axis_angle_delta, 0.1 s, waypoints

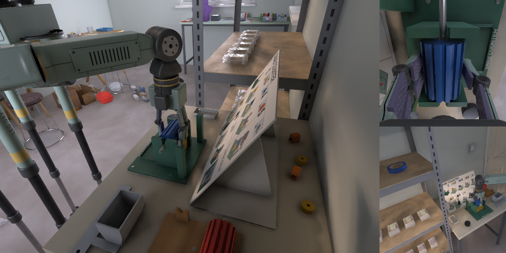R 625 -107 84, 0 0 -100, -98 20 0, 55. Base. Camera 765 -600 435, -15 83 -54, 99 14 -5

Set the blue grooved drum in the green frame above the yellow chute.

position: 0.0 0.0 0.1; rotation: -0.32 -0.75 0.58 0.2; gripper: 6.5
